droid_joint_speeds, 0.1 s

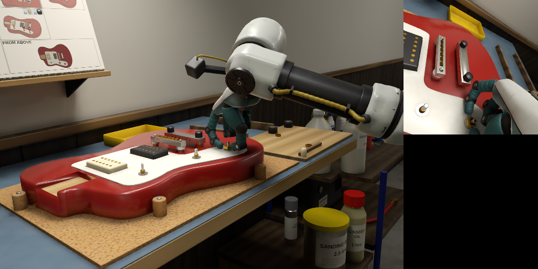R joints 19 0 90 -29 -86 51, 506 -317 51, 0 0 -100, 57 -82 0, 5, tips 8 32 106, 27 60 108, 6 45 67, -10 42 60, -22 41 54. Torso joints 441. Base. Camera 343 369 258, 29 -93 -24, -96 -29 -4

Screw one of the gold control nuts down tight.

[0.00, 0.00, 0.00, 0.00, 0.00, 0.00, 1.00, 0.024, 0.028, -0.005, -0.018, -0.028, -0.010, 0.000, -0.001, 0.011, 0.000, 0.000, 0.000, 0.000, 0.000, 0.000, 0.000, 0.000, 0.000, 0.00]
